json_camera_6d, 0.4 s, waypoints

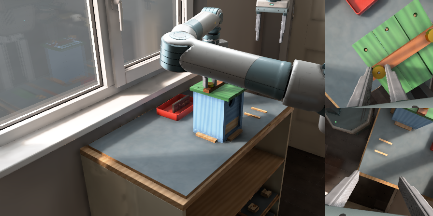R 472 -307 1553, 4 89 45, -88 -18 43, 90. L 187 -98 1390, 4 89 46, 92 -21 32, 28. Base. Camera 816, -4 -89 -45
{"right": {"position": [0.472, -0.307, 1.553], "rotation": [-0.468, 0.418, -0.779, -0.883, -0.182, 0.432], "gripper": 0.090}, "left": {"position": [0.187, -0.098, 1.390], "rotation": [-0.381, -0.408, 0.830, 0.923, -0.208, 0.322], "gripper": 0.028}, "base": [0.000, 0.000, 0.000]}

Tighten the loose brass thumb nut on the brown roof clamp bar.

{"right": {"position": [0.472, -0.307, 1.552], "rotation": [-0.467, 0.420, -0.778, -0.883, -0.182, 0.432], "gripper": 0.090}, "left": {"position": [0.188, -0.098, 1.390], "rotation": [-0.909, -0.155, 0.386, 0.414, -0.428, 0.803], "gripper": 0.043}, "base": [0.000, 0.000, 0.000]}
